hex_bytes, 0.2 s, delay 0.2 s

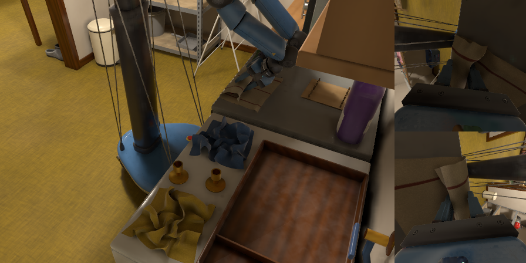R 178 725 1083, -62 71 33, -63 -70 33, 36. L 236 725 1192, -62 72 31, 64 69 -33, 37. Base. Camera 1610, 0 67 74, 100 0 0

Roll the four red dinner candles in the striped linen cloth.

8017F480B8008008009D68008008008008008009C3800800800
